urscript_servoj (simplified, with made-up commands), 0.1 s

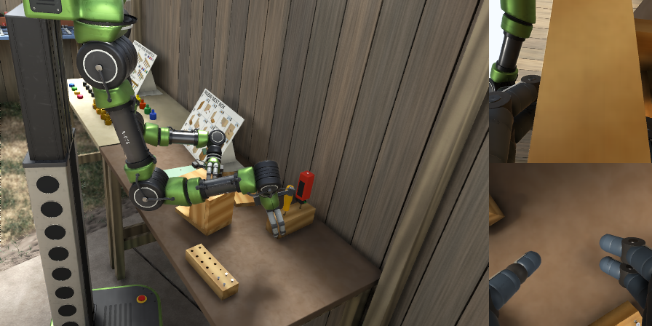R joints 16 10 100 37 -100 79, 573 -297 998, 31 -12 -94, -5 -99 12, 55, tips 0 -37 146, 12 35 146, -12 35 146. L joints -3 1 85 49 -96 -100, 412 -14 996, -24 -97 1, 0 -1 -100, 11, tips 0 14 143, 12 -14 146, -12 -14 145. Torso joints 758. Base. Camera 137 -1235 1781, 27 83 -48, 96 -25 11
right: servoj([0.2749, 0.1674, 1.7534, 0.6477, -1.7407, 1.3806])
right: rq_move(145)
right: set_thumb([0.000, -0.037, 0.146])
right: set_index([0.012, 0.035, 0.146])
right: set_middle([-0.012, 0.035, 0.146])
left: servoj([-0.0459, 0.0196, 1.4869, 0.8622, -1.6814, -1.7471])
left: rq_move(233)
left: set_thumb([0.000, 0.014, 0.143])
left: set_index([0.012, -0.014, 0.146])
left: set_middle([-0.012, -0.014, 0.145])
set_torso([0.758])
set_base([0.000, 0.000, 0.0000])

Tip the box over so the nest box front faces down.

right: rq_move(144)
left: servoj([-0.0493, 0.0185, 1.5054, 0.8438, -1.6826, -1.7523])
left: rq_move(255)
left: set_thumb([0.000, -0.022, 0.119])
left: set_index([0.012, 0.017, 0.128])
left: set_middle([-0.012, 0.016, 0.129])
set_base([0.000, 0.000, 0.0001])
